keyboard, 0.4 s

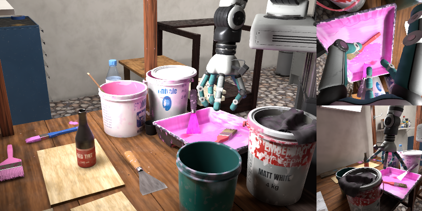R 188 357 903, -6 99 -13, -84 2 55, 66, tips 0 -42 147, 112 -37 129, 24 33 146, -24 33 147, -112 -36 129. Camera 544, 0 38 93, 100 0 0

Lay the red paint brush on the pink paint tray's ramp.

> d2 r37 w2 k2 j4 z35 thumb 0 -14 0 middle 8 12 0 ring -8 11 0
